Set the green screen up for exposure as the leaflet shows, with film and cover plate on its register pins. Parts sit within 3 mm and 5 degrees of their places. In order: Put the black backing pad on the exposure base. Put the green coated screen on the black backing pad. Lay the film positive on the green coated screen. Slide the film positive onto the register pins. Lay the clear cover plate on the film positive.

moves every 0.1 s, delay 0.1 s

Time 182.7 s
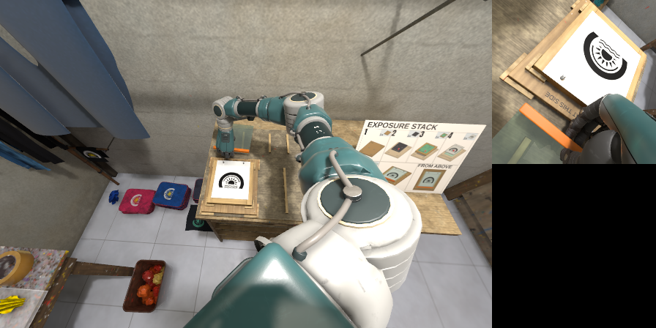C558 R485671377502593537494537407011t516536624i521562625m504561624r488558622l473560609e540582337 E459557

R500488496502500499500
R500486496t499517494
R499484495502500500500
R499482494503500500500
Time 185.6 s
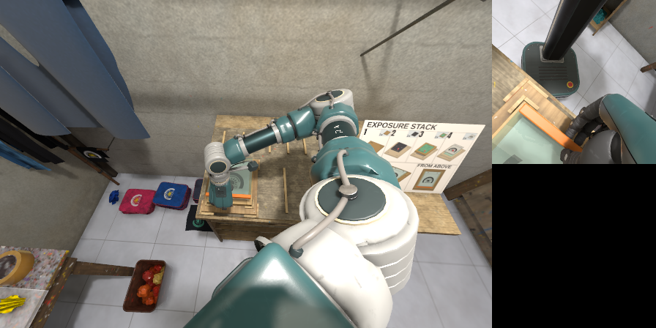C558 R485661314499592539501539408011t516536625i521562625m504561624r488558622l473560609e555580335 E459557

R500500498500500500500
R500503498499500500500
R500504498
R500503498
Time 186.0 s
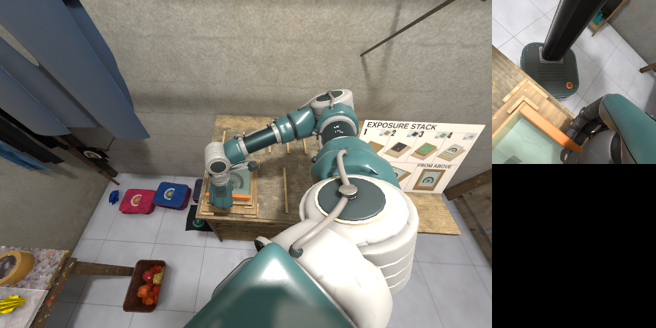C558 R485662314499593538501538408011t516536625i521562625m504561624r488558622l473560609e555581335 E459557

R500501498
hold
hold
R500501499500501500500
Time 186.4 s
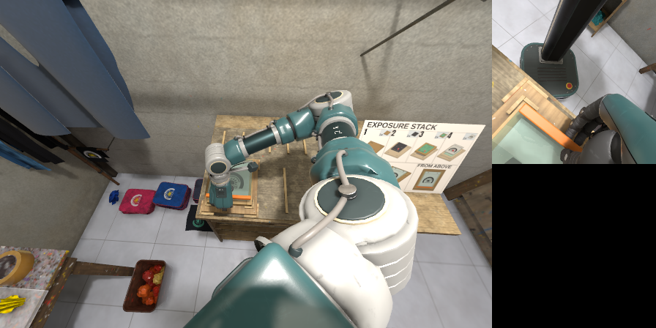C558 R485663313499593538501538407011t516536625i521562625m504561624r488558622l473560609e555581335 E459557

R499503499499501500500
R499503498
R500503498
R500503498
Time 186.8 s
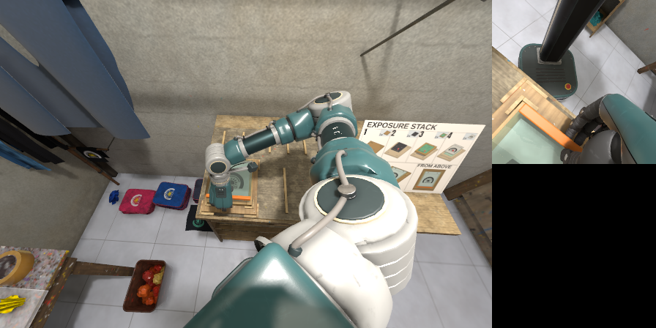C558 R485664313500593537500537407011t516536624i521562625m504561624r488558622l473560609e555582335 E459557

R500503499
R500502499
R500502499t499517493i499491497m501496498
hold
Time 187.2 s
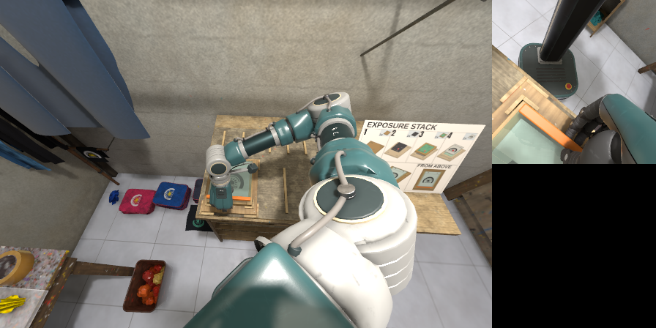C558 R485666313500593537501537407011t516536624i521562625m504561624r488558622l473560609e555582334 E459557

hold
hold
R500501499
R500502499
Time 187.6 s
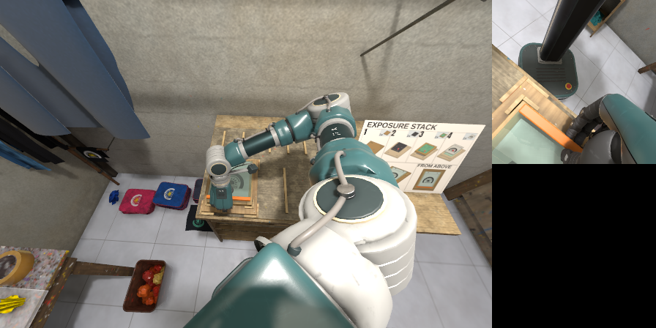C558 R485666313499593537501537407011t516536624i521562625m505561624r488558622l473560609e554582334 E459557

R500502498
R500502498
R500502498
R500503499500500500500t499513495i500494498m500498499r500498499
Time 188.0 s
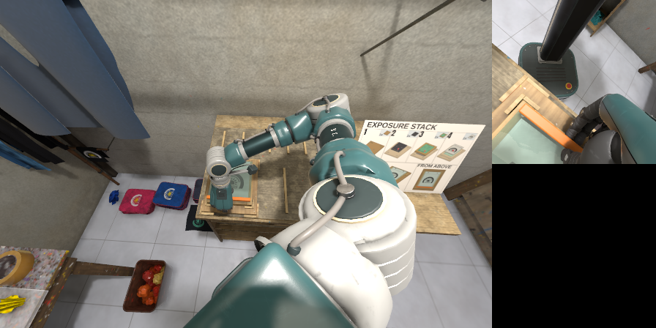C558 R485667313500593537500537407010t516536624i521562625m505561624r488558622l473560609e554583334 E459557

Rt500504499i500498500m500499500r500499500
Rt500499500i500501500m500501500r500501500l500501500
Rt500498500i500501500m500501500r500501500l500502500
Rt500498500i500502500m500502500r500502500l500503500
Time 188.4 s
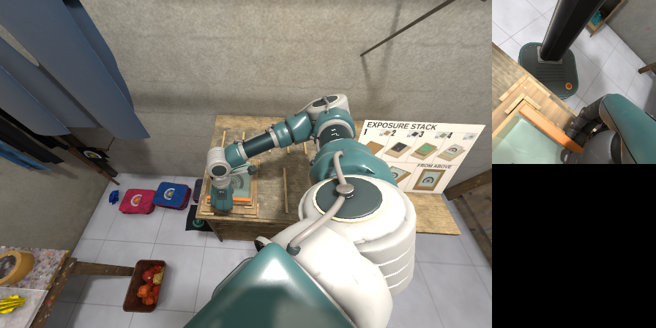C558 R485668314499593536500536407013t516534624i521563625m505562624r488559622l473560609e554583334 E459557

Rt500498500i500502500m500503500r500503500l500503500
Rt500495500i500504500m500504500r500506500l500506500
Rt500494500i500503500r500507500l500506500
Ri500501500m499501501r500505500
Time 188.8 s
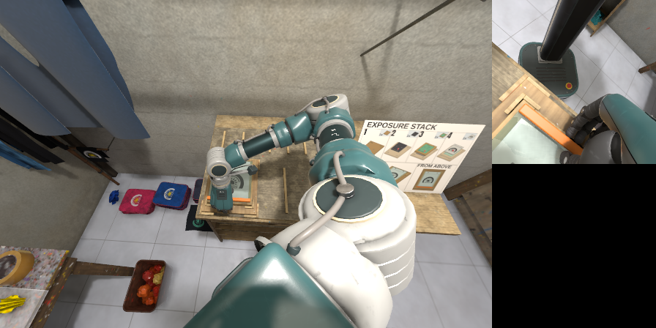C558 R485668314499593537500537407021t516531624i521566625m505566624r488564622l473566609e554583334 E459557

hold
R500499498m500500501
R500494498
R500488498t500497500i500502500m500503500r500502500l499503500
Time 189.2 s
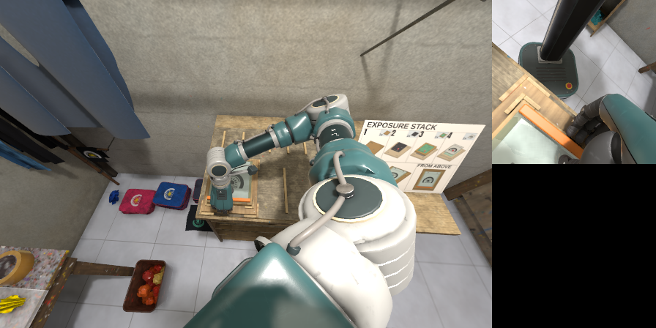C558 R485668313500593536500536407024t515527624i521567625m504566625r488568622l473569609e554583334 E459557

R501486498
R502486498i500502500
R503484497t500498500i500503500m500502500r500502500l500502500
R506483497t500498500m500502500r500502500l500502500
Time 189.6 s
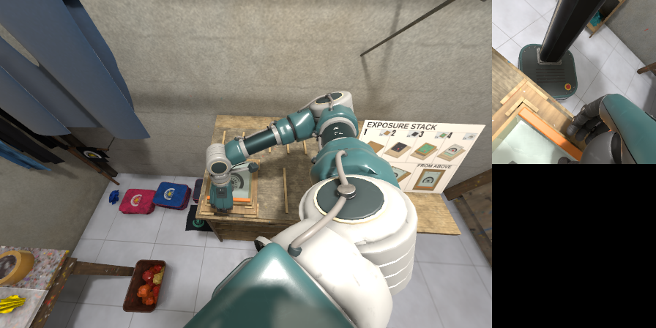C558 R486662313499593537500537407030t515524624i521569625m504569625r488570622l472572609e556580335 E459557

R512480495t500496500i500504500m500504500r500504500l500504500
R516478494t500497500i500502500m500502500r500502500l500502500
R521476493t500495500i500505500m500505500r500505500l500505500
R525476493t500498500i500502500m500502500r500502500l500502500
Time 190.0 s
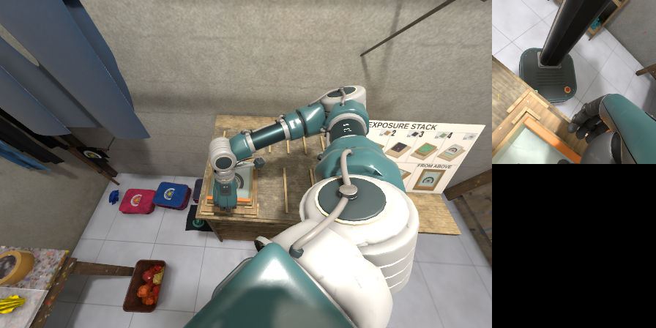C558 R491653311499593537500537407037t515521624i521573625m504573625r488573622l472575609e564575333 E459557

R530477494t500494500i500505500m500506500r500506500l500506500
R534479496t500498500i500502500m500502500r500502500l500502500
R540480500t500494500i500506500m500506500r500506500l500506500
R544482503t500498500i500502500m500501500r500502500l500502500
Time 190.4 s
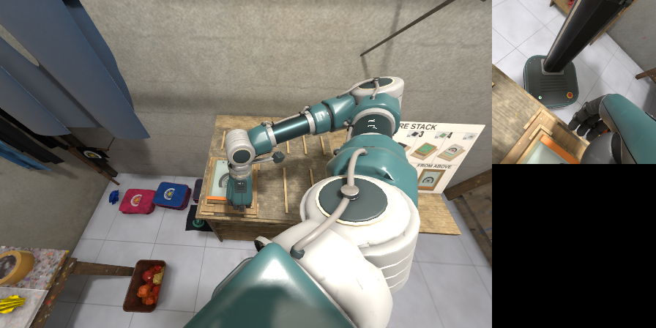C558 R505643310499593536500536407046t515517624i521577625m504578626r487578622l472580609e580564326 E459557

R547485505t500494500i500506500m500506500r500506500l501503500
R546488506t500498500i500502500m500502500r500501500l500501500
R534493505t500496500i500504500m500504500r500504499l500503500
R518497502l500503500
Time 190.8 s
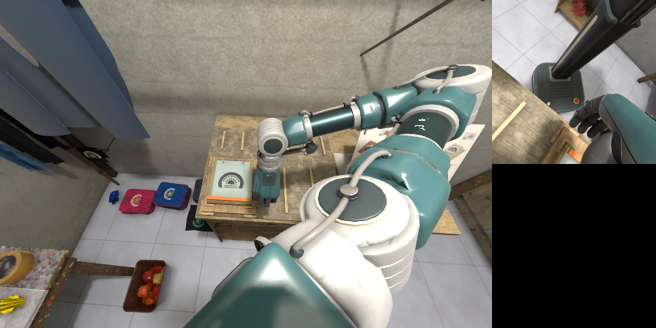C558 R524637313499593536500536407055t515512624i521582625m504582626r487583622l473584609e595552313 E459557

R506499501r500502500
Rl500501500
hold
hold
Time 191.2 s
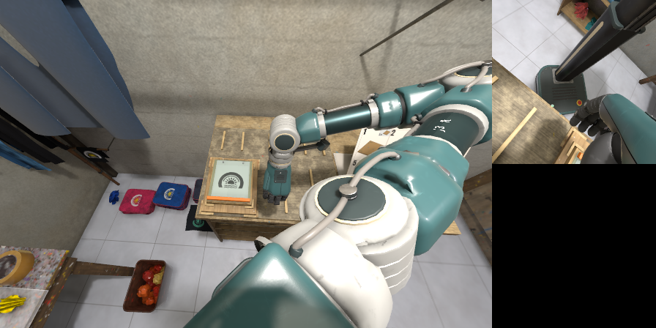C558 R527637313499593536500536407059t515510624i521584625m504584625r487585622l473587609e596550311 E459557

hold
hold
hold
R499500499
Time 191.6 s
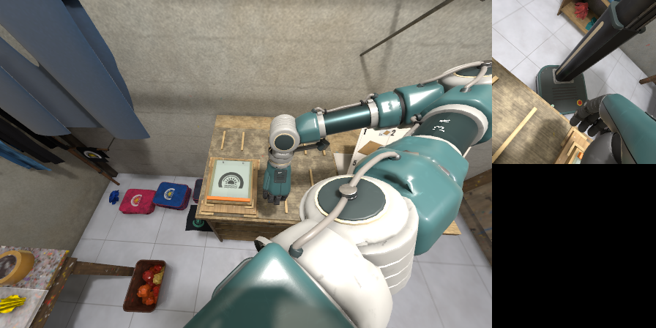C558 R527637313499593536500536407060t515510624i521584625m504584625r487585622l473587609e596550311 E459557

hold
R500500499
R500500499
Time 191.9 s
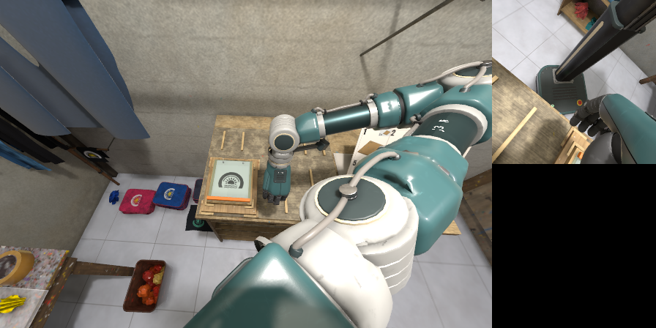C558 R527637313499593536500536407060t515510624i521584625m504584625r487585622l473587609e596550311 E459557

hold
hold
hold
hold
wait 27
done
